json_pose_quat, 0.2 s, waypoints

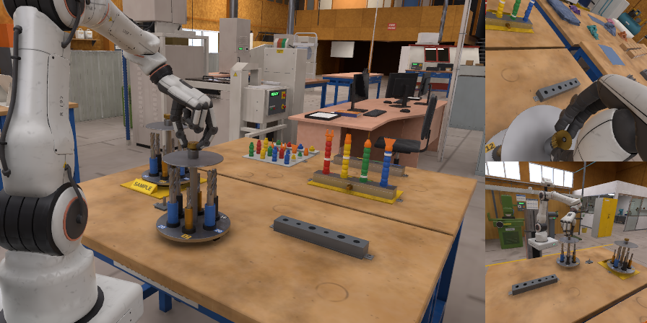R 581 -28 280, 1 0 -100, 23 -97 0, 24, tips 21 42 176, 33 88 178, 9 88 178, -15 61 79, -31 60 72. Base. Camera -402 -498 539, 91 30 -28, 32 -95 3
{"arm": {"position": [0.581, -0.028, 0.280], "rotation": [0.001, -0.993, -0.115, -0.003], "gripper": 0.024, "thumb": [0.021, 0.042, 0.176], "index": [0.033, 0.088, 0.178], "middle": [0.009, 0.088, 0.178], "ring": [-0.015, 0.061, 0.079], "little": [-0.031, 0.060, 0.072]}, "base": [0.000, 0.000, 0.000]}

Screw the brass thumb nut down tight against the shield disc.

{"arm": {"position": [0.582, -0.028, 0.280], "rotation": [-0.001, -0.995, 0.103, 0.003], "gripper": 0.009, "thumb": [0.024, 0.064, 0.169], "index": [0.031, 0.076, 0.174], "middle": [0.009, 0.076, 0.173], "ring": [-0.015, 0.062, 0.079], "little": [-0.031, 0.060, 0.073]}}
